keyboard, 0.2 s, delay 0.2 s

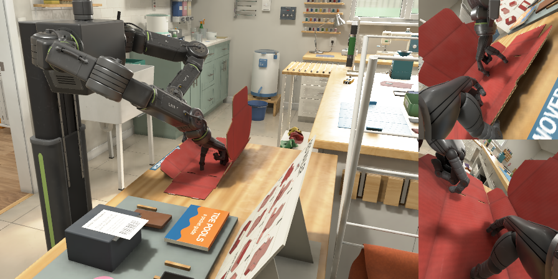R 21 522 1185, 1 100 1, 83 -1 55, 70, tips 12 -3 104, 19 79 105, 5 80 104, -8 33 55, -18 33 49. L -46 508 1317, 14 98 -11, -76 18 62, 32, tips 14 -8 92, 13 -69 91, 5 -36 63, -8 -34 55, -18 -33 50. Base. Camera 535, 1 34 94, 100 -2 0

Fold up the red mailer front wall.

R> x2 L> d21 r3 s8 i2 e3 j2 x3 thumb 0 -1 -1
